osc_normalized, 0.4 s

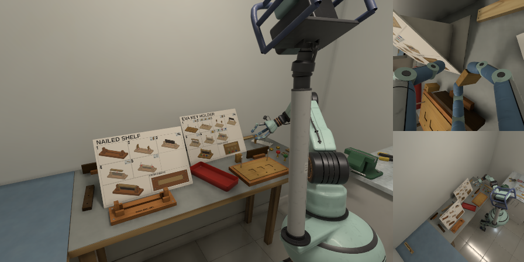R 587 -217 101, 42 71 -57, -30 -49 -82, 40, tips 0 -33 147, 22 12 148, -22 12 148. Base. Camera -441 738 634, 84 -41 -35, -44 -90 0

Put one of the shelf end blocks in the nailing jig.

[-0.002, 0.000, 0.051, 0.000, 0.000, 0.000, 0.64, 0.000, 0.000, 0.000, 0.000, 0.000, 0.000, 0.000, 0.000, 0.000, 0.000, 0.000, 0.000]
